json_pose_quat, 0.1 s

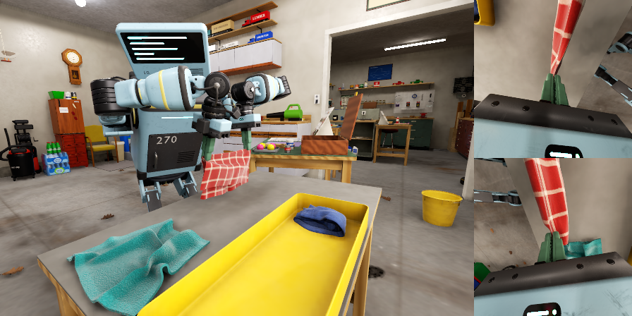R 550 -59 187, -25 -9 -96, 90 34 -27, 2. L 464 156 186, 7 3 -100, -93 -35 -8, 2. Base. Camera 1165 -348 302, -83 54 -18, 55 84 -2
{"right": {"position": [0.550, -0.059, 0.187], "rotation": [0.078, -0.563, -0.815, 0.110], "gripper": 0.002}, "left": {"position": [0.464, 0.156, 0.186], "rotation": [0.032, -0.822, 0.568, -0.022], "gripper": 0.002}, "base": [0.000, 0.000, 0.000]}

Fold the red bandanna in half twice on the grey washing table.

{"right": {"position": [0.525, -0.068, 0.190], "rotation": [0.138, -0.551, -0.799, 0.198], "gripper": 0.000}, "left": {"position": [0.437, 0.147, 0.186], "rotation": [0.012, -0.822, 0.569, -0.007], "gripper": 0.000}}
